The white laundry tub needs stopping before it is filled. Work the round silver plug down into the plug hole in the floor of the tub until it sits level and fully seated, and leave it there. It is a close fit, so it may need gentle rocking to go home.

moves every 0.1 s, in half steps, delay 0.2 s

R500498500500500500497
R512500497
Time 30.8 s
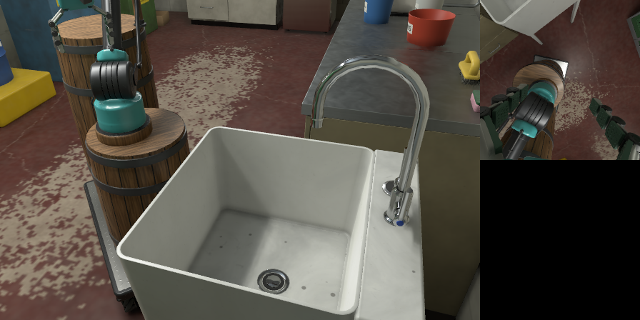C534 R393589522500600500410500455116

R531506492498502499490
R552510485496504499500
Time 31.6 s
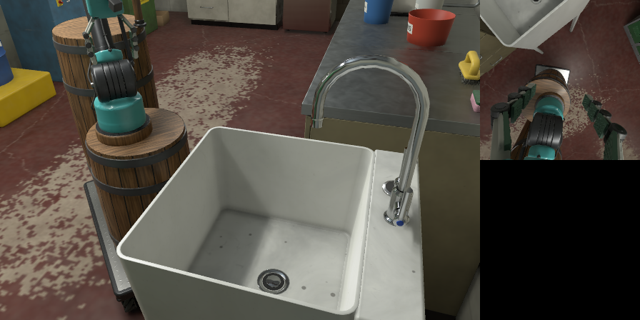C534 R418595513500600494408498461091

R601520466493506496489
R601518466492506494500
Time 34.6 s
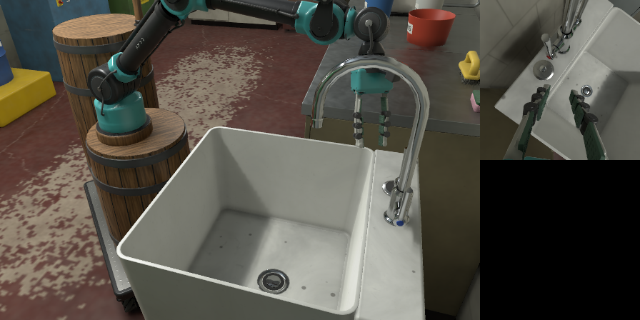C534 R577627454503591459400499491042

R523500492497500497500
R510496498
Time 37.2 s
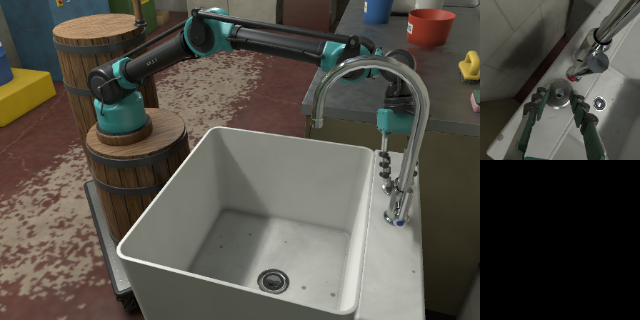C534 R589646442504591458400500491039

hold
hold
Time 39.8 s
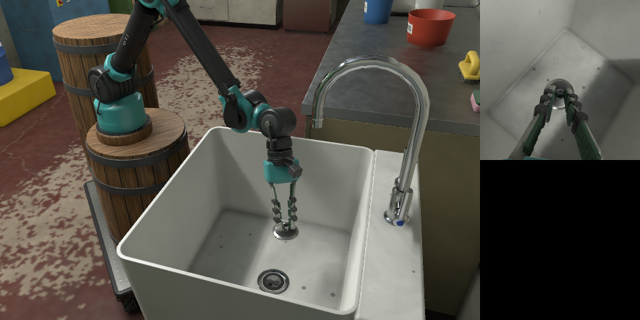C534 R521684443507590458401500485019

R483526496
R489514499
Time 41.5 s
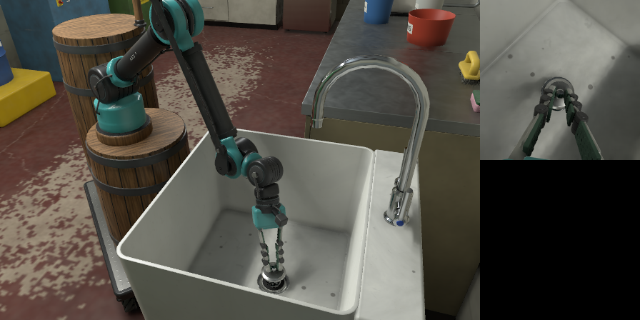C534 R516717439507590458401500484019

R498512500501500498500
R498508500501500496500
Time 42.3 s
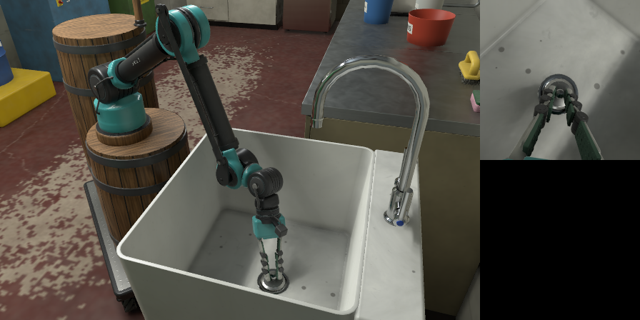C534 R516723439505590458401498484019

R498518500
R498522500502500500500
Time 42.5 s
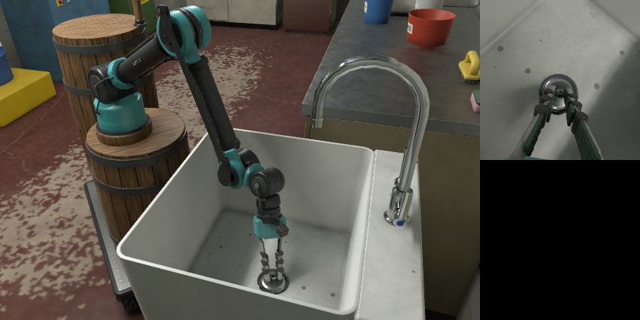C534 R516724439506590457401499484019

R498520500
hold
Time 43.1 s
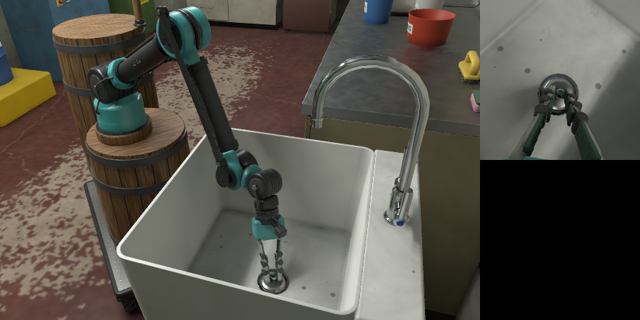C534 R516725439507590457401500484019

R498496500502500500540
R498482500502500500540
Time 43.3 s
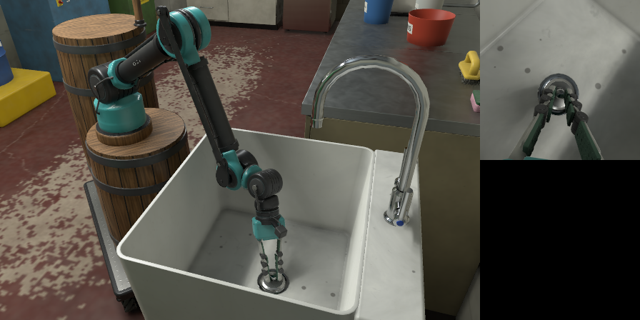C534 R516724439507590457401500484023

R498462500500500500540
R499442504500500500540
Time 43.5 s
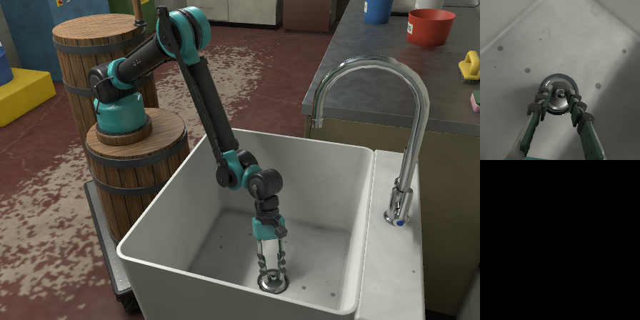C534 R516724439507590458401500484047

R500426506500500500540
R497412511500500500533
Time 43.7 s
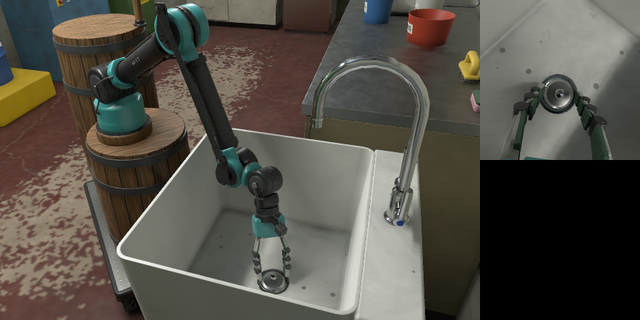C534 R516720439507591458401500484076

R496404516
R496412517
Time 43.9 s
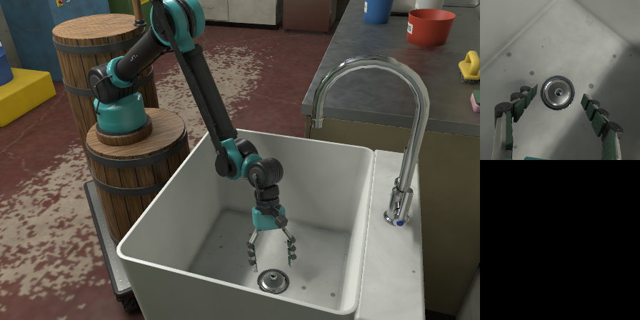C534 R516711440507591458401500484103

R498428515
R497446511
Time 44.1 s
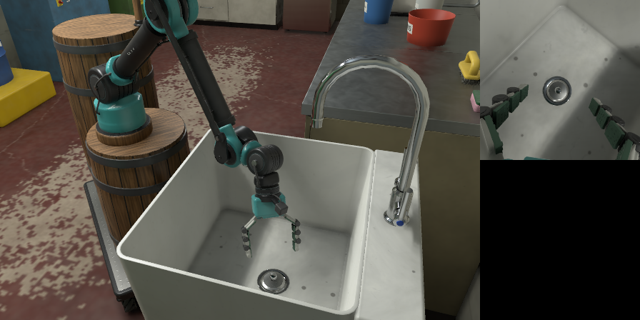C534 R516701442506591459401500484116

R496462507
R497478503
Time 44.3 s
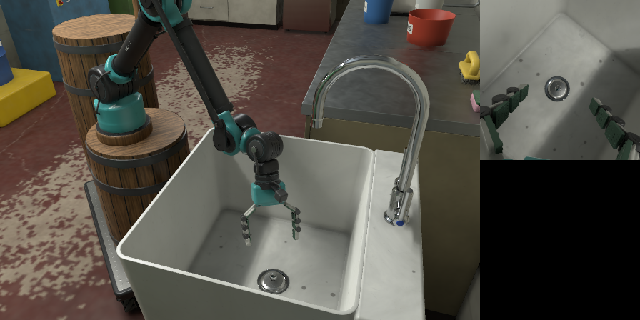C534 R516694443507591459401500484116

hold
hold
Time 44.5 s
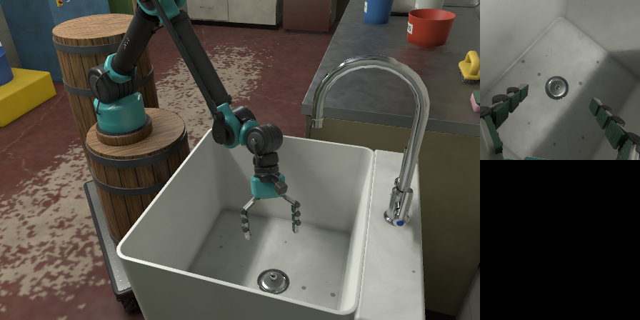C534 R515691444507591458401500484116

hold
hold
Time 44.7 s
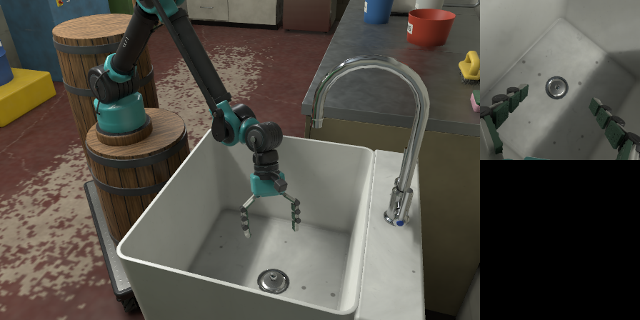C534 R515691444507591458401500484116

R500498500
R500498502
R500498502
hold
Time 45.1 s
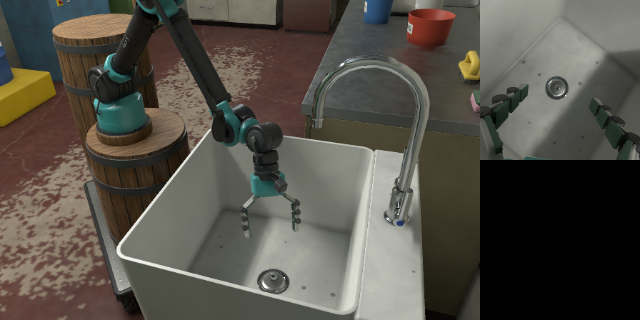C534 R515691444507591458401500484116

hold
hold
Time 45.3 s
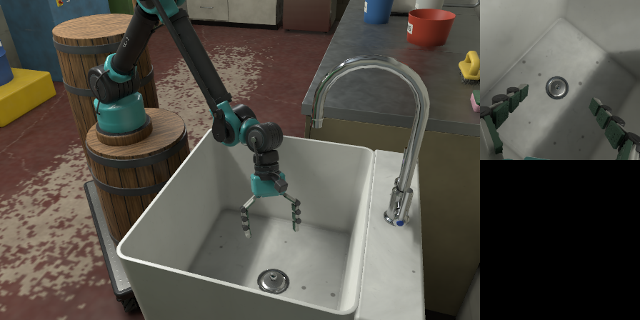C534 R515691444507591458401500484116

hold
hold
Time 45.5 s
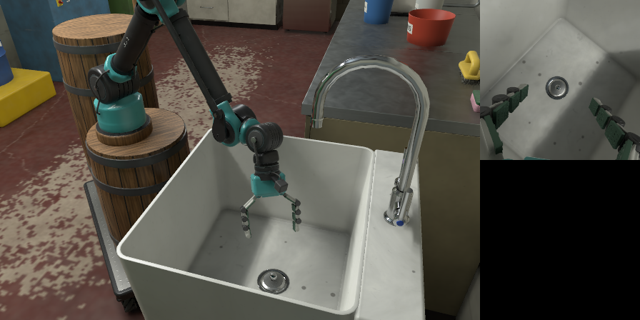C534 R515691444507591458401500484116

hold
hold
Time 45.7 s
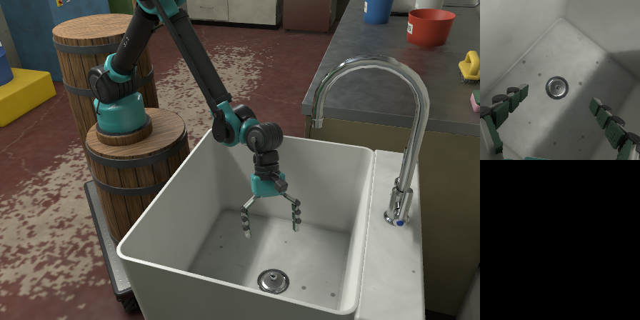C534 R515691444507591458401500484116

hold
hold
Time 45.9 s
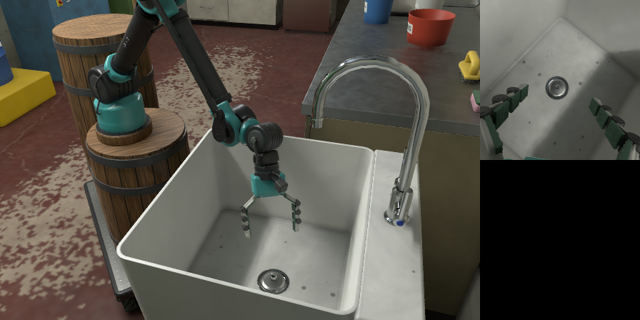C534 R515691444507591458401500484116

done
